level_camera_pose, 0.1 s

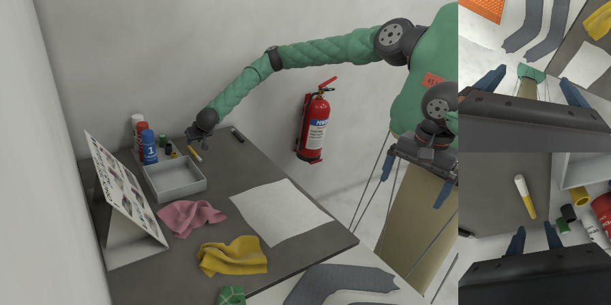R -130 747 1237, -31 79 53, -86 0 -50, 38. L 426 454 570, 0 100 0, -65 0 76, 110. Base. Camera 838, 2 55 84, 100 -3 0
R467687559469579553414500450038 L607613392500600500435500576110 B500500500

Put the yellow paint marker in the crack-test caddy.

R470693558468577555414500449038
